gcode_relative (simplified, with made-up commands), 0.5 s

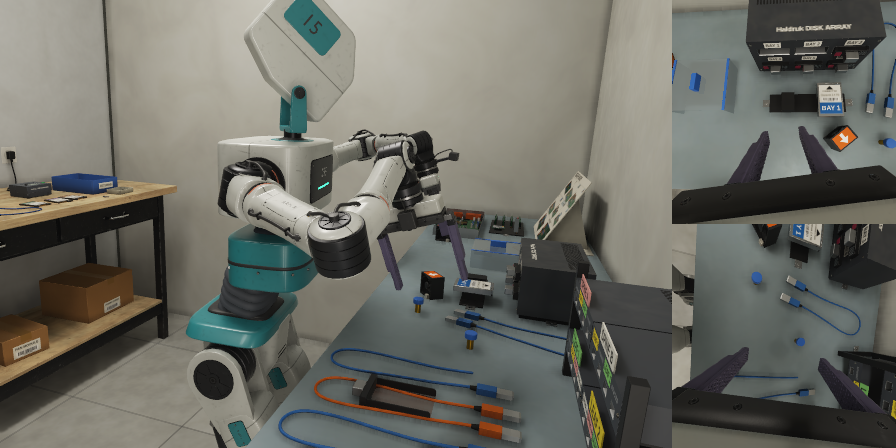R 417 -141 149, 33 8 -94, 94 -16 31, 128. L 438 312 156, 36 1 -93, 3 -100 0, 54. Base. Camera 438 -1158 478, -21 95 -22, 97 22 4

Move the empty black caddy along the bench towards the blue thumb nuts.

T1 G91 G1 X-15.2 Y-87.3 Z-7.3 A-2.6 B2.4 C-16.6 S128.0
